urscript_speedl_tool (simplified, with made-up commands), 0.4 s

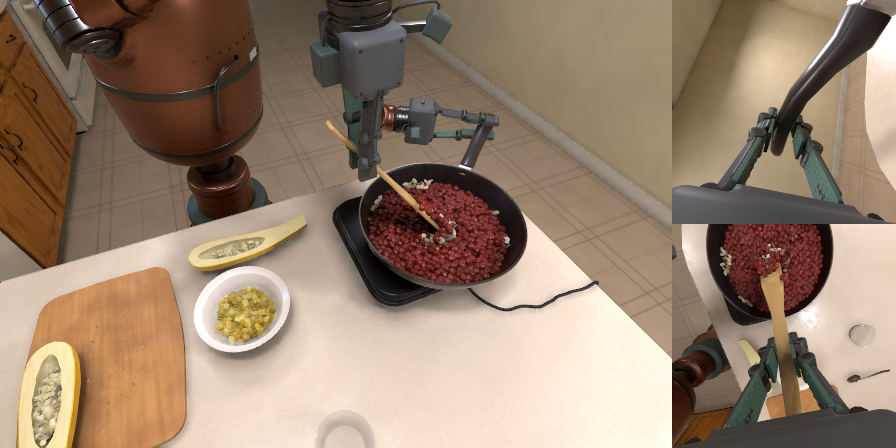R 33 313 390, 6 100 3, 38 0 -92, 18. L 341 477 708, 98 -1 -21, 1 100 1, 25. Camera 1548, -1 75 66, 100 1 0

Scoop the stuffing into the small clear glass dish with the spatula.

right: speedl(in_tool([-0.022, -0.014, 0.056, -0.02, 0.16, 0.13]), a=5)
right: rq_move(254)
left: speedl(in_tool([0.000, 0.000, 0.000, 0.00, 0.00, 0.00]), a=5)
left: rq_move(254)
